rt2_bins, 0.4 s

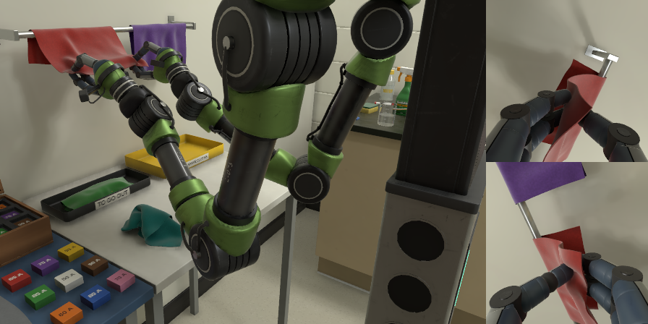R 691 -95 394, 100 0 6, 6 26 -96, 0, tips 0 -2 140, 12 6 144, -12 6 144. L 691 88 382, 100 0 6, -6 26 97, 0, tips 0 5 146, 12 -4 147, -12 -3 147. Base. Camera -184 681 549, 52 -77 -37, -83 -56 2

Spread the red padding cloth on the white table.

0 125 128 152 126 169 127 255 128 128 128 128 128 128 128 128 128 125 129 152 133 170 129 255 128 128 128 128 128 128 128 128 128 128 128 128
